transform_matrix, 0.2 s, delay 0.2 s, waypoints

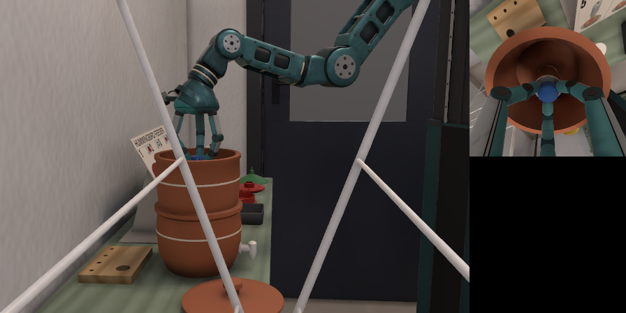R 621 4 248, 0 0 -100, -99 -16 0, 30, tips 0 -23 153, 21 12 153, -20 11 153. Base. Camera 857 1001 418, -30 -94 -17, -95 31 -1
matrix: 0.162 -0.987 0.000 0.621 -0.987 -0.162 -0.003 0.004 0.003 0.001 -1.000 0.248; gripper: 0.030; thumb: 0.000 -0.023 0.153; index: 0.021 0.012 0.153; middle: -0.020 0.011 0.153
base: 0.000 0.000 0.000

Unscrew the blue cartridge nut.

matrix: 0.205 -0.979 0.000 0.620 -0.979 -0.205 -0.003 0.003 0.003 0.001 -1.000 0.247; gripper: 0.014; thumb: 0.000 -0.016 0.150; index: 0.010 0.006 0.148; middle: -0.009 0.005 0.148
